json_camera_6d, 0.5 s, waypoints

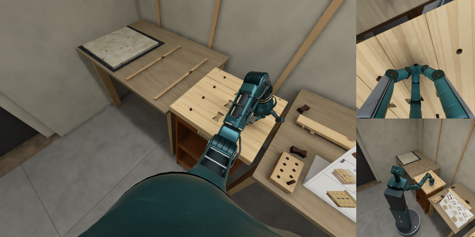R 335 9 699, -1 58 82, -100 -3 1, 0, tips 0 -8 153, 6 4 153, -7 4 153. Base. Camera 698, 0 -58 -82
{"arm": {"position": [0.335, 0.009, 0.699], "rotation": [-0.030, 0.816, -0.577, -1.000, -0.030, 0.008], "gripper": 0.000, "thumb": [0.000, -0.008, 0.153], "index": [0.006, 0.004, 0.153], "middle": [-0.007, 0.004, 0.153]}, "base": [0.000, 0.000, 0.000]}

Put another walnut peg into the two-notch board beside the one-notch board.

{"arm": {"position": [0.334, 0.016, 0.709], "rotation": [-0.030, 0.816, -0.577, -1.000, -0.030, 0.009], "gripper": 0.000, "thumb": [0.000, 0.004, 0.147], "index": [-0.009, -0.006, 0.144], "middle": [0.007, -0.004, 0.144]}, "base": [0.000, 0.000, 0.000]}
